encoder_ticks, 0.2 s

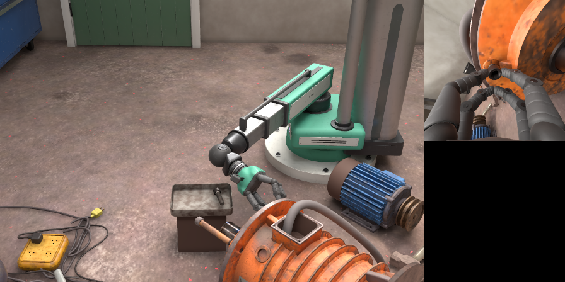R joints -58 103 103 76 -79 61, 235 747 285, -71 66 -24, 51 25 -83, 16, tips 19 -15 144, 18 17 147, -18 5 144, -18 -5 145. Torso joints 13. Camera 349 1907 1184, 6 -86 -51, -100 -6 -1
1384,103,103,2914,1149,2739,16,19,-15,144,18,17,147,-18,5,144,-18,-5,145,13

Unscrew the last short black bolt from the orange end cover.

1385,105,105,2899,1147,2560,1,19,-10,142,18,7,143,-18,-3,140,-18,3,141,13
